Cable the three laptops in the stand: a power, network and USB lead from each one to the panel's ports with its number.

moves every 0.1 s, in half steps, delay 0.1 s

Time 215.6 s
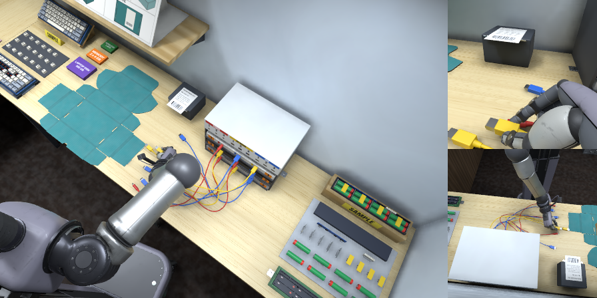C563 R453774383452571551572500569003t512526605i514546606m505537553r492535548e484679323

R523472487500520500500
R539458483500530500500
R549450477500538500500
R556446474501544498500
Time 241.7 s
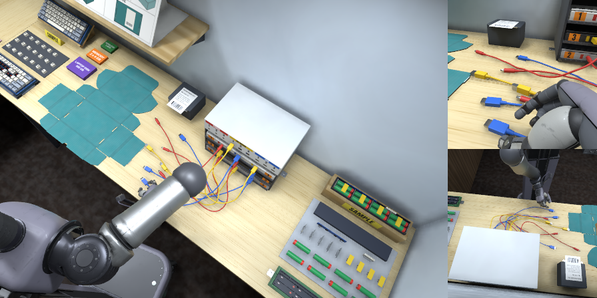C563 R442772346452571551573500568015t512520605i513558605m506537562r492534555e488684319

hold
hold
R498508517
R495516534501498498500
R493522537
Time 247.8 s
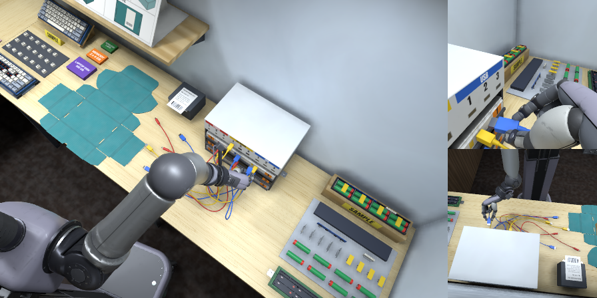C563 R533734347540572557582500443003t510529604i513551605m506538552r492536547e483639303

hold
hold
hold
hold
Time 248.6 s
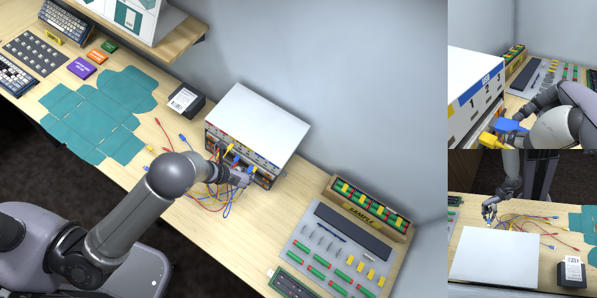C563 R533734347541571557581501441004t510528604i513552605m506538552r492536547e482639304

R508504514509518512500
R506504515508516511500
R505502512
R507500513503506504500
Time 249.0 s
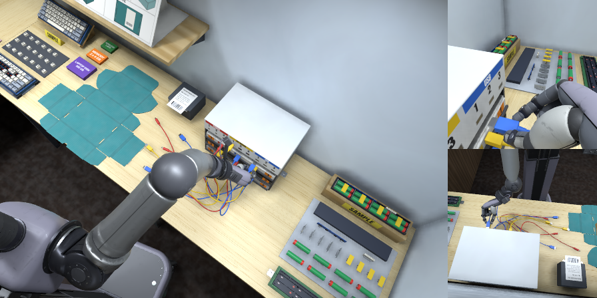C563 R535735349542571557575509434004t510528604i513552605m506538552r492536547e483640304

R507498513
hold
R502498505
hold
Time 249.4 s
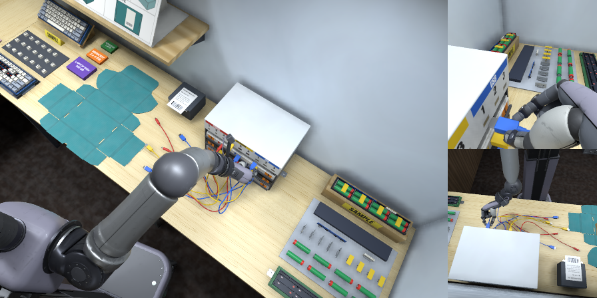C563 R536735351542571556573511432004t510528604i513552605m506538552r492536547e484641305

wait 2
R497498501
R499498502
R500498504
R502498505
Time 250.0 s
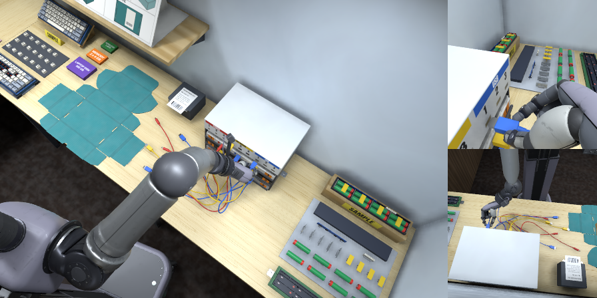C563 R536735352542571556573511432004t510528604i513552605m506538552r492536547e484641305

R502498505
R502498505
R502498505
R503498506
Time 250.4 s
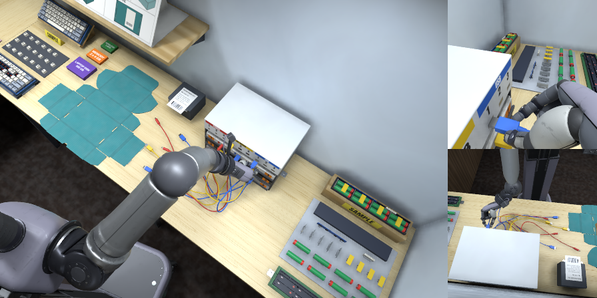C563 R537735353542571556573511432004t510528604i513552605m506538552r492536547e484642306

Rt502513496i502487496
Rt503515495i503485495
Rt504517494i503483494
Rt504519493i503480492
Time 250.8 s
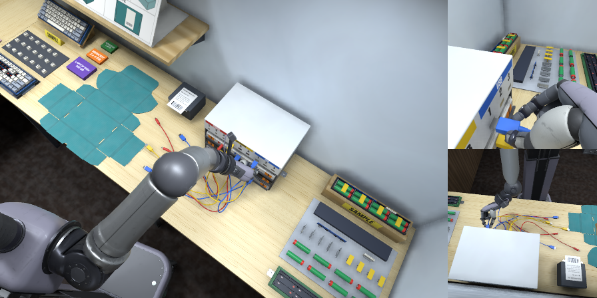C563 R537735353542571556573511432003t509529604i513552606m506538552r492536547e484642306

Rt505521492i503478491
Rt505522491i504477490
hold
Rt506521491
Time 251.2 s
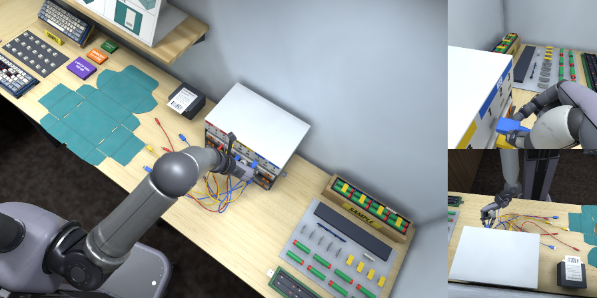C563 R537735353542571556573511432002t509530604i514552606m506538552r492536547e484642306

hold
hold
hold
hold
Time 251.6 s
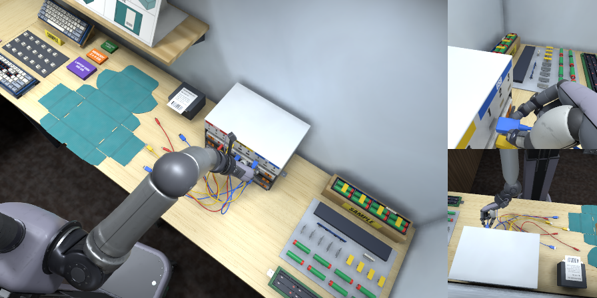C563 R538735353542571556573511432002t509531604i515552606m506538552r492536547e484642306

R498500504511496492500
R498502504523494487500t508528486i504469483
R497504505532494483500t509530484i505468481
R496504507537496482500i505467481
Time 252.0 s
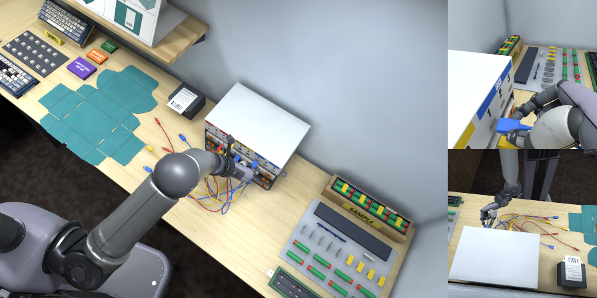C563 R538735353543567560574512433002t509531603i515552606m506538552r492536547e484642306

R497504510540500481500t509531483
R498502512537502482500
R498500515529502489500
R500498516
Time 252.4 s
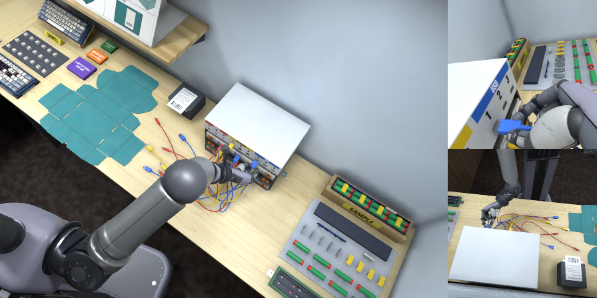C563 R538735353550547573575518437001t508531603i513552605m506538552r492536547e488646305

R503498520509502500500t509531483
R504498523
R502498526504504502500
R501498528504506502500
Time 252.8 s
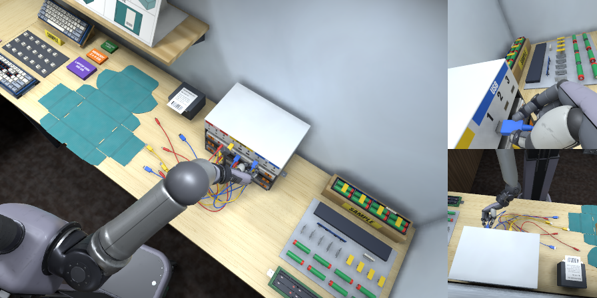C563 R538735354552543574574521436000t505532602i513552605m506538552r492536547e489648305

hold
R502498526502502501500
R503500524
hold
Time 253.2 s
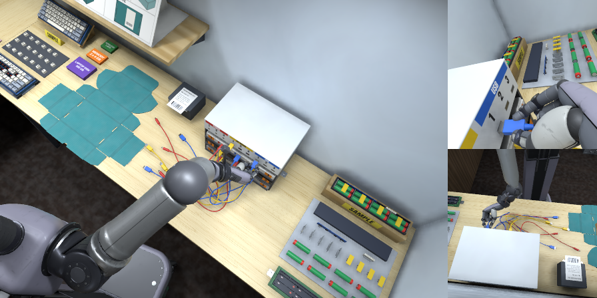C563 R538735354554543572571523434000t504534602i513553606m506538552r492536547e489649305

hold
hold
hold
hold
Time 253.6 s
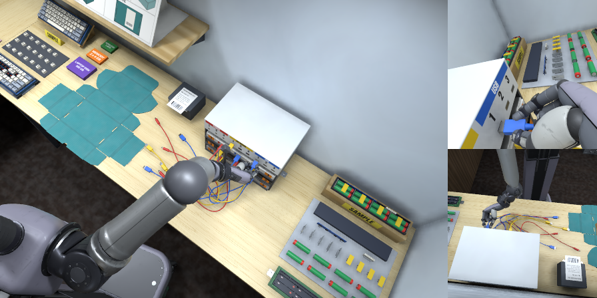C563 R538735354554543572571523434000t504534602i513553606m506538552r492536547e489649306

R502498522503498499500
R500498525506500506500
R499498527510500510500
R498496529511500513500
R498496529510498510500
R501496528501498498500
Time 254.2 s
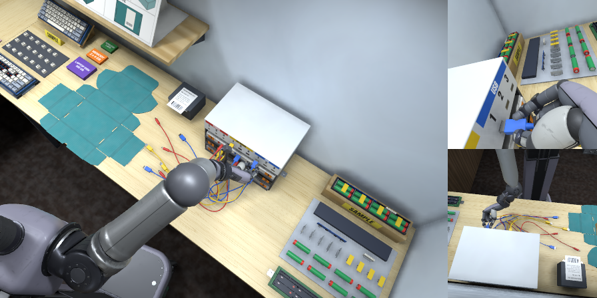C563 R538735355553543573569528433000t503535601i514554606m506538552r492536547e490648304

R502498526492498486500
R502498526488496480500
R502498526489496483500t513526487
R501498528497498494500
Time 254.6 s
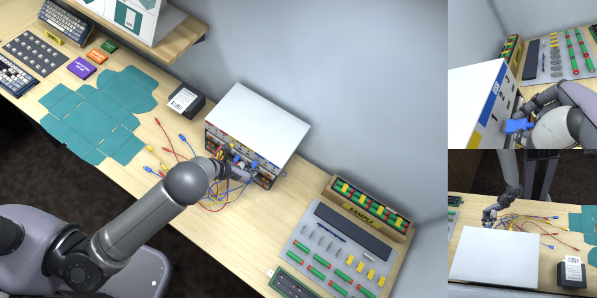C563 R538735355555543572570524432000t503536601i514554606m506538552r492536547e489649306

R501498528504498505500
R499500527508498507500
R500500525
hold
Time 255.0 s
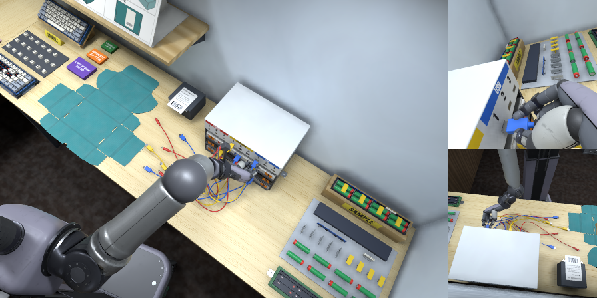C563 R538734355556543571570522432000t503536601i513555606m506538552r492536547e488649306

hold
R498500529503498504500t514530482i508459475
R495500529506498506500t516535475i510455467
R496500532507498508500t516535474i510454466
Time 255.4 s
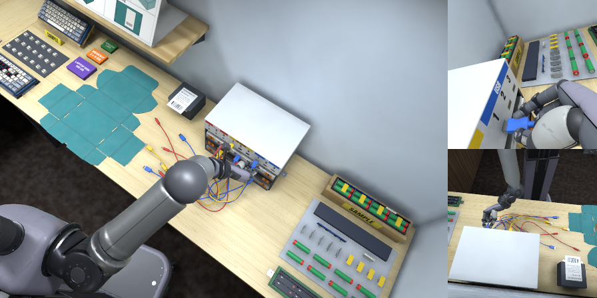C563 R538734356555543571569525432000t503537600i513556606m506538552r492536547e489649306

R498502533507498508500t516534475
R500500530
R501500530504500505500t515530477
R503500531
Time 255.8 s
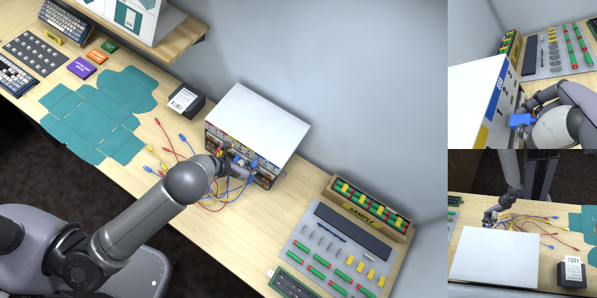C563 R537735357554543572567530432000t503542598i514561605m506538552r492536548e489648305

R504500534504500502500
R504500534
R506500535
Rt515527479
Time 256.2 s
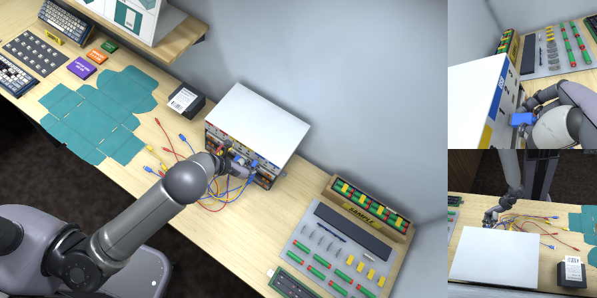C563 R537735358555543571565531430000t503544598i514563605m506538552r492536548e489649306

hold
hold
hold
hold
R506506501
